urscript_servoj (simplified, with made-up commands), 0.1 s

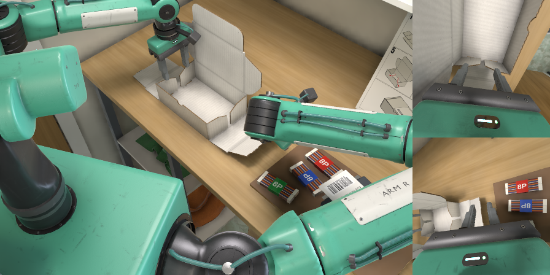R joints 104 54 -112 136 49 -75 125, 524 -213 112, 61 -1 -79, -45 -82 -34, 27. L joints 97 24 -104 76 99 -79 -69, 693 119 77, 1 -1 -100, -87 49 -1, 61. Torso joints 547. Base. Camera -168 -352 909, 59 28 -76, 33 -94 -9
right: servoj([1.8199, 0.9386, -1.9504, 2.3719, 0.8620, -1.3051, 2.1859])
right: rq_move(191)
left: servoj([1.6894, 0.4126, -1.8225, 1.3253, 1.7270, -1.3840, -1.2024])
left: rq_move(113)
set_torso([0.547])
set_base([0.000, 0.000, 0.0000])

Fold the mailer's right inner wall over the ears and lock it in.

right: servoj([1.7365, 0.9333, -2.0356, 2.3888, 0.6222, -1.3412, 2.2975])
left: servoj([1.6794, 0.4093, -1.8274, 1.3204, 1.7253, -1.3796, -1.2043])
left: rq_move(112)
set_base([0.000, 0.000, -0.0004])
